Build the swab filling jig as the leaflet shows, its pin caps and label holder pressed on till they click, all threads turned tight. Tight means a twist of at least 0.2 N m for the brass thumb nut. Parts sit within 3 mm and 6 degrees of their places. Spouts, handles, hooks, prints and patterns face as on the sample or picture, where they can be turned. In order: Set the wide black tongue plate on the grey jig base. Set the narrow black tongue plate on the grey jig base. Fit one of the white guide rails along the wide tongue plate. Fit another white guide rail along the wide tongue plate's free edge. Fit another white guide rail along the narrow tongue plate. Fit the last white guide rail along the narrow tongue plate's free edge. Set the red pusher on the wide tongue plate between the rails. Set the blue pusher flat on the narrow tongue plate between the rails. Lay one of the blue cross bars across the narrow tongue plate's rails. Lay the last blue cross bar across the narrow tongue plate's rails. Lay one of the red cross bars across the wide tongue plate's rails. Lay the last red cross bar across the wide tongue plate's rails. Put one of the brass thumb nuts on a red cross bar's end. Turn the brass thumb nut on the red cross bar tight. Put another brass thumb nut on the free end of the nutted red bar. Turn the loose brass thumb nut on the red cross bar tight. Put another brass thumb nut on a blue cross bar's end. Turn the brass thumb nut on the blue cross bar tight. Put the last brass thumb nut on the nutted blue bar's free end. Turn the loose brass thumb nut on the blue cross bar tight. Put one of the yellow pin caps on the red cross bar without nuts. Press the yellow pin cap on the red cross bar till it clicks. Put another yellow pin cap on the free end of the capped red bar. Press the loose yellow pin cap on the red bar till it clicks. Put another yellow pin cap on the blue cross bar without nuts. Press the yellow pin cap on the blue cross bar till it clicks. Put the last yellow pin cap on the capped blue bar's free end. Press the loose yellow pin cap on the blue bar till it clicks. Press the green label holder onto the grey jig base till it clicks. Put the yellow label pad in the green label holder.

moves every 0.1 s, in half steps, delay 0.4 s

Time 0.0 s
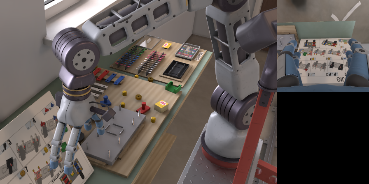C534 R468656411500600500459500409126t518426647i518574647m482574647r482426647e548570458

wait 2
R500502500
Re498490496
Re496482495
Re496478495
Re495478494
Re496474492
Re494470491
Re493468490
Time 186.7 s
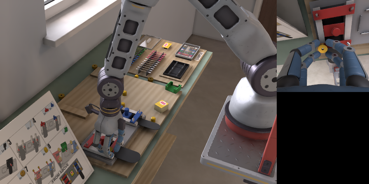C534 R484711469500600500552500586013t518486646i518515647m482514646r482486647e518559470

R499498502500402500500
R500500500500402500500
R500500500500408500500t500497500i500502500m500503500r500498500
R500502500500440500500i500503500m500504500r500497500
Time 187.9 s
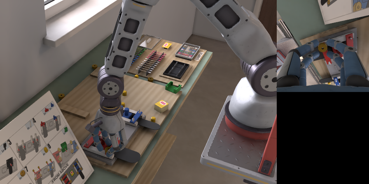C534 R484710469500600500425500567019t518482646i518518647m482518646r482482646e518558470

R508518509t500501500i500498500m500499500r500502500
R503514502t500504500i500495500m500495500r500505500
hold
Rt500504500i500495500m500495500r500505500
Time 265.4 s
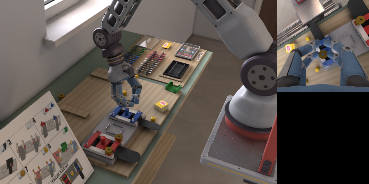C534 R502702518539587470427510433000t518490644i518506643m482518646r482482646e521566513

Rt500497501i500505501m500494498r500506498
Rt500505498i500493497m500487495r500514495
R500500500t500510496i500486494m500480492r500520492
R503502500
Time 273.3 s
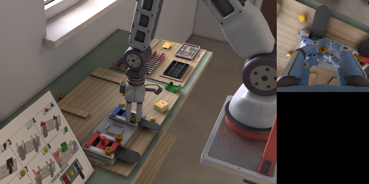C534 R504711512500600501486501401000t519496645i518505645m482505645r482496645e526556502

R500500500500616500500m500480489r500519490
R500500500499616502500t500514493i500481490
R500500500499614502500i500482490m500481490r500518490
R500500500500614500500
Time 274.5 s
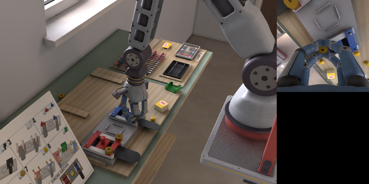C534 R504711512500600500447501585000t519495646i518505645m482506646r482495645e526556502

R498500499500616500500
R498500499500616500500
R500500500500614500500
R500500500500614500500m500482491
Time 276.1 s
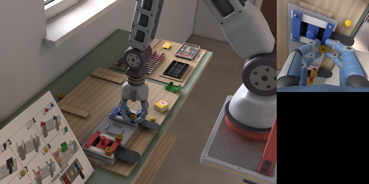C534 R504711512500600500600500494011t519487647i518514647m482514646r482487646e526556502

R500498500500376500500
R500500500500376500500
R500500500500376500500
R500500500500376500500
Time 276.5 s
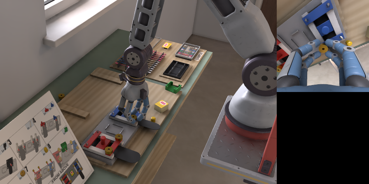C534 R504710512500600500572500569011t519487647i518514646m482514647r482487646e527555502

R500500500500376500500
R500500500500376500500
R500500500500376500500
R500500500500376500500
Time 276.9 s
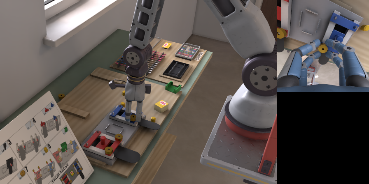C534 R504710512500600499493501600011t519487647i518514646m482514647r482487646e527555502

R500500500500376500500
R500500500500376500500
R500500500500374500500
R500500500500374500500
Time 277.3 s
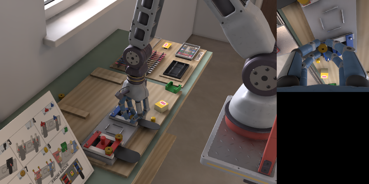C534 R504710512500600499418501558011t519487647i518514646m482514647r482486646e527555502

R500500500500376500500
R500500500500376500500
R500500500500376500500
R500500500500376500500
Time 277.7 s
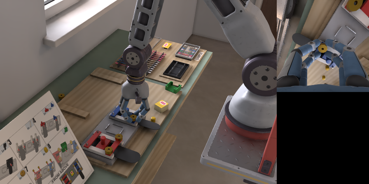C534 R504710512501600500404501473011t519487647i518514646m482514647r482486646e527555501

R500500500500376500500t500502500i500499500m500497500r500501500
R500502500502376501500t500505500i500496500m500494500r500505500
R500504500502376501500t500505500
R500506500500376500500t500505500i500495500m500494500r500505500
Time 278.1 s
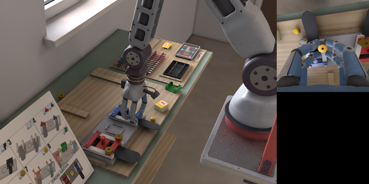C534 R504710512501600500459500409011t519487647i518514646m482514647r482486646e527555501

R500506500500384500500t500505500i500495500m500495500r500505500
R500504500500424500500i500495500r500505500
Rt499503499i500496499m500495498r500504499
Rt499508496i500488494m500486493r500512494
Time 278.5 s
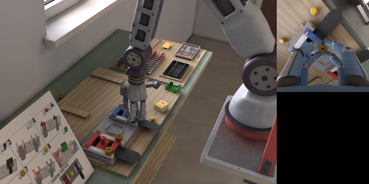C534 R504710512500600501545501411003t519491647i518511646m482509647r482490647e527555501

R500502500500500500500t499513493i500481490m500479489r500519490
Rt500514492i500480489m500478488r500520489
Rt500514493i500481490
R500500500500508500500t500509496i500487494m500485493r500514494
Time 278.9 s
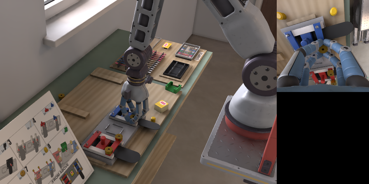C534 R504711512500600500579500439000t519495647i518508647m482506647r482493647e527556502

R500500500500546500500
R500500500500588500500
R498500499500612500500m500484492r500514493
R498500499500616500500
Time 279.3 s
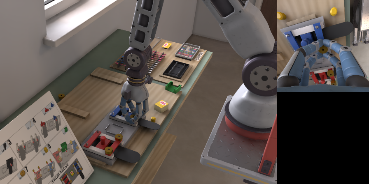C534 R504711512500600500579500439000t519496646i518506646m482505647r482494646e526556502

R500500500500616500500t499511495i500485493m500482491r500516492
R500500500500616500500t499513494i500483492m500480490r500517491
R500500500500618500500t499514492i500481490m500479488r500519489
R498500499500618500500
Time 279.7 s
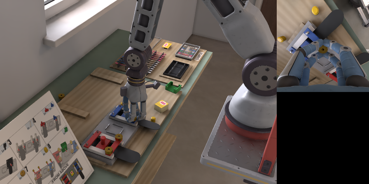C534 R504711512500600501529501404000t519495646i518506646m482505647r482494646e526556502

R498500499500616500500t500514493
R500500500499616502500m500479488r500519490
R500500500499618502500
R500500500500618500500m500479489
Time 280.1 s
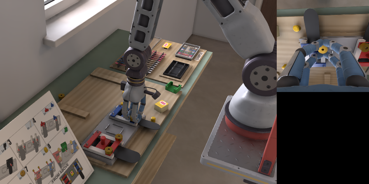C534 R504711512501600501449501414000t519496646i518506646m482505647r482495646e526556502

R500500500498616499500
R500500500500616500500
R503500500500616500500
R501500498500616500500
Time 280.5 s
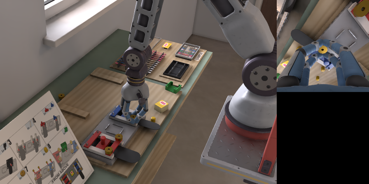C534 R504711512500600500402500479000t519496646i518506646m482505647r482495646e526556502

R501500498499618502500
R501500498500618500500
R501498498500616500500
R498500499500616500500
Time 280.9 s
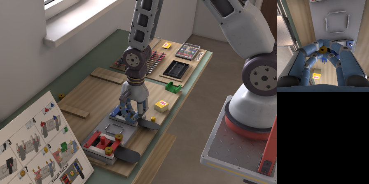C534 R504711512500600500418500558000t519496646i518506646m482505647r482495646e526556502

R498500499500616500500
R500500500500616500500
R500498500499618502500
R499500502499618502500
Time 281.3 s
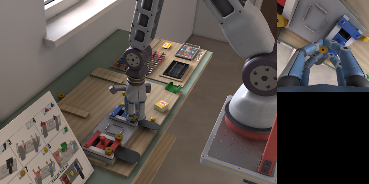C534 R504711512500600500487500599000t519496646i518506646m482505647r482495646e526556502

R500500500500616500500
R500500500500616500500i500484492m500481489r500517491
R498500499500616500500t499506496i500489495m500487493r500511494
R500500500500610500500t499497499i500501499m500500497r500499499
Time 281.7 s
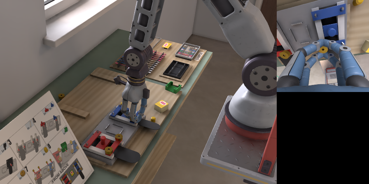C534 R504711512499600499565501576000t519498646i518504645m482504647r482496645e526556502

R500500500500572500500t499490501i500509501m500508500r500491501
Rt500490501i500511502m500508500r500491501
Rt500493501i500509502
Rr500496501
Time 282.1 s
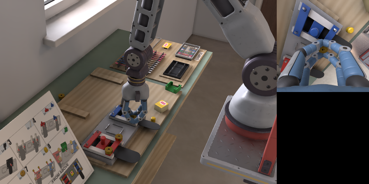C534 R504711512499600500600501505000t519497646i518504645m482505647r482496645e526556502

R500498500500492500500i500501500
R500498500500450500500
R500496500501406498500
R500494500501380498500t500501500
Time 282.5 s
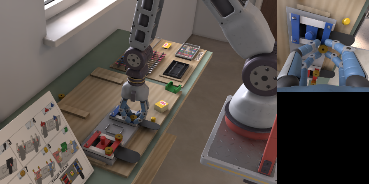C534 R504711512499600500599501483011t518487647i518513646m482513647r482488646e526556502

R500494500500374500500
R500496500500374500500
R500498500500376500500
R500500500500374500500
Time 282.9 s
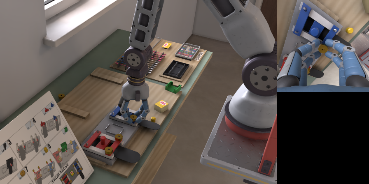C534 R504710512500600500596500527012t518486647i518514646m482513647r482487647e527556502

R500500500500374500500
R500500500500374500500
R500500500500374500500
R500500500500374500500
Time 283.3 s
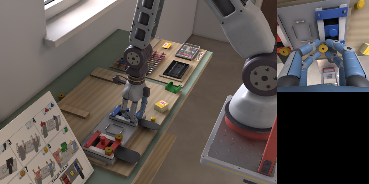C534 R504710512500600500540500592011t518487647i518514646m482513647r482487647e527555501

R500500500500376500500
R500500500500376500500
R500500500500374500500
R500500500500374500500
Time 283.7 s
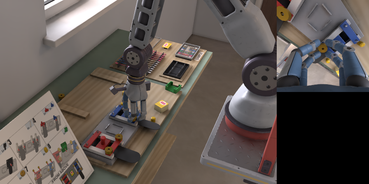C534 R504710512500600499453500588011t518487647i518514646m482513647r482487647e527555502

R500500500500374500500
R500500500500374500500
R500500500500374500500
R500500500500374500500
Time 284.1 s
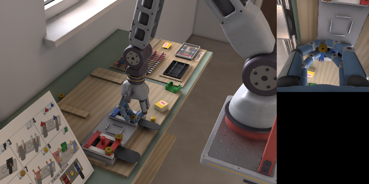C534 R504710512500600499402500519011t518487647i518514646m482513647r482487647e527555502

R498500499502374501500
R498500499502374501500
R500500500501374498500t500502500i500499500m500498500r500502500
R502502501501376498500t500505500i500496500m500495500r500505500
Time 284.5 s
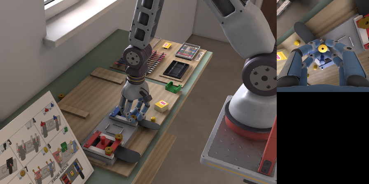C534 R504710512501600500423500436011t518487647i518514646m482513647r482487647e527555502

R500504500500376500500t500505500m500495500r500505500
R500506500500374500500t500505500i500496500m500495500r500505500
R500506500500382500500t500505500i500496500m500494500r500505500
R500504500500424500500t499500500i500496500r500505500
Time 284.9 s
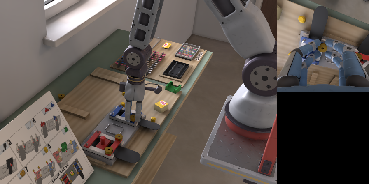C534 R504710512501600501502501400009t518488647i518513646m482513647r482487647e527555501

R500502500500470500500t500499500i500495500
Rt500503499i500497499m500496498r500504498
Rt500508497i500493496m500490495r500509495
R500500500500508500500t500509497i500492496m500489495r500511495
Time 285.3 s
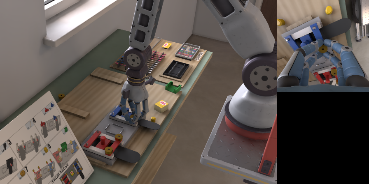C534 R504711512500600500576500435000t519494647i518509647m482507647r482493647e526556502

R500500500500546500500t500507497
R500500500500588500500t500505498i500493497m500489495r500511495
R498500499500612500500t500507497i500491496m500488495r500511495
R498500499500616500500t500509496i500490495m500486493r500513494
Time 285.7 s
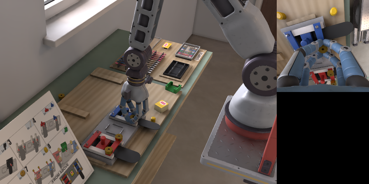C534 R504711512500600500579500439000t519495646i518507646m482506647r482494647e526556502

R500500500500616500500t499510495i500488494m500485492r500514493
R500500500500616500500
R500500500500616500500t499511494i500487494m500484491r500515492
R500500500500616500500i500486493m500483491r500516492
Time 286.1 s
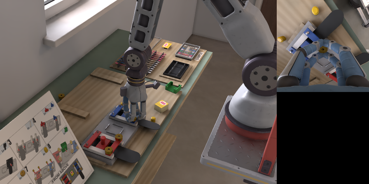C534 R504711512500600501529500404000t519497646i518504645m482504646r482497646e526556502

R500500500500616500500t500514492i500483491m500480489r500519489
R500500500500616500500t500514493i500484492m500481490r500518490
R500500500500616500500i500483491m500480489r500519490
R500500500499616502500t499515492
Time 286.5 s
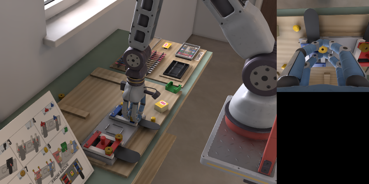C534 R504711512501600500450501413000t519496647i518505645m482504646r482497646e526556502

R500500500499618502500i500484492m500481490r500518491
R500500500500618500500i500483491m500480489r500518490
R501500498500616500500i500484492
R501500498500616500500t500514493m500481490r500517491
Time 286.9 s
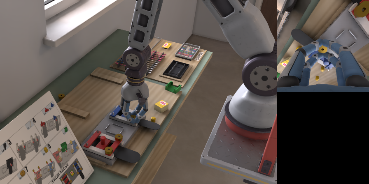C534 R504711512501600500402501478000t519495647i518505645m482504647r482497646e526556502

R500500500500616500500
R498500499500616500500
R498500499500616500500t499514493i500485492r500516491
R498500499500616500500
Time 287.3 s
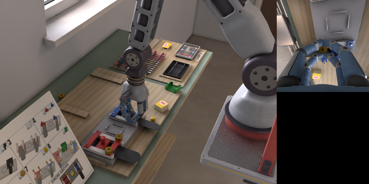C534 R504711512500600499418500557000t519495647i518505645m482505647r482497646e526556502

R500500500500616500500t499515492i500483491m500478488r500518490
R500500500500616500500t500514493i500484492m500480489r500516491
R498500499500616500500r500517491
R498500499500616500500
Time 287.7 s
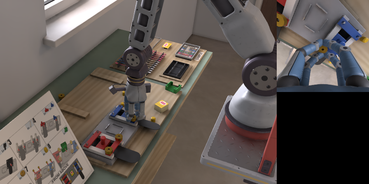C534 R504711512500600500486501599000t519495647i518505645m482505647r482497646e526556502

R500500500502616501500t499515492i500483491m500478488
R500500500502616501500
R500500500500616500500t499509495i500489495m500484492r500511494
R500500500499610502500t500499498i500500499m500497496r500499498
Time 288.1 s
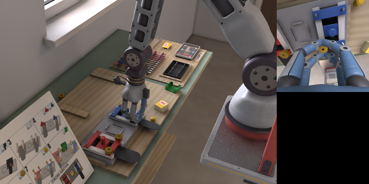C534 R504711512500600500563500578000t519495647i518505645m482507648r482497646e526556502

R500500500500572500500t500493499i500507501m500505498r500491500
Rt500493500i500508501m500506499r500491501
R500500500500504500500i500508502r500492502
Ri500506501
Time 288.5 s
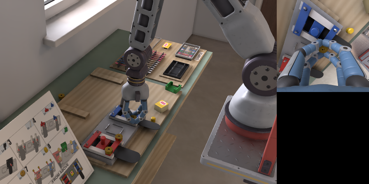C534 R504711512500600500600500507000t519494647i518505645m482507648r482496646e526556502

Ri500502500
R500500500500492500500
R500498500500450500500
R500494500500406500500
